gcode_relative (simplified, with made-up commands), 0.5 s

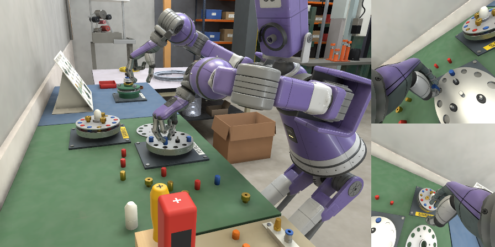R 557 -198 241, 0 0 -100, 96 -29 0, 33, tips 15 23 124, 23 71 125, 7 71 125, -10 40 66. L 514 -12 86, 0 0 -100, -98 -18 0, 8, tips 15 -33 124, 24 -56 126, 6 -56 126, -10 -43 56. Base. Camera 702 799 436, -28 -90 -34, -96 29 2

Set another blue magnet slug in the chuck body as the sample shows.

T1 G91 G1 X0.0 Y0.0 Z0.0 A0.0 B0.0 C0.0 S33.2
T2 G91 G1 X1.5 Y-1.2 Z-9.6 A0.0 B0.0 C0.0 S0.0
